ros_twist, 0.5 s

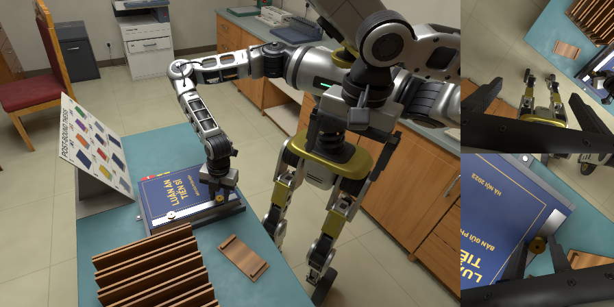R 366 -188 80, 0 0 -100, -37 93 0, 35. L 383 128 433, 0 0 -100, 0 -100 0, 110. Base. Camera 802 208 755, -60 -48 -64, -63 77 1

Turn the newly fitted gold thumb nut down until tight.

right_twist: {linear: {x: 0.000, y: 0.001, z: 0.000}, angular: {x: 0.00, y: 0.00, z: -0.22}}
right_gripper: {position: 0.000}
left_twist: {linear: {x: 0.000, y: 0.000, z: 0.000}, angular: {x: 0.00, y: 0.00, z: 0.00}}
left_gripper: {position: 0.110}
cmd_vel: {linear: {x: 0.000, y: 0.000}, angular: {z: 0.000}}
